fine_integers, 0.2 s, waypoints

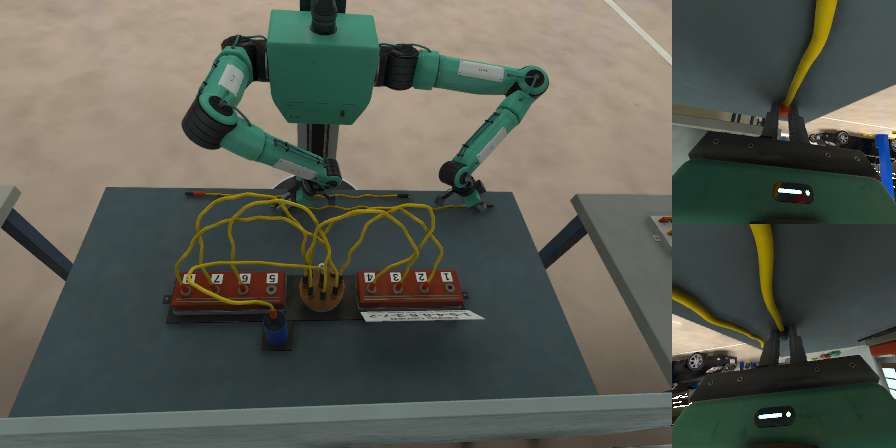R 406 -126 16, 3 -71 -70, 100 3 1, 14. L 391 553 16, -1 71 -71, -100 -2 0, 14. Base. Camera 1135 -39 945, -58 8 -81, 4 100 7
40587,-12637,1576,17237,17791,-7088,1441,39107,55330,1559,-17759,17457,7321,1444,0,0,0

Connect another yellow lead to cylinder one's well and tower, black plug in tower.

40747,-12560,4423,17510,18086,-6792,0,39265,55282,4217,-18059,17691,6895,0,10,22,0
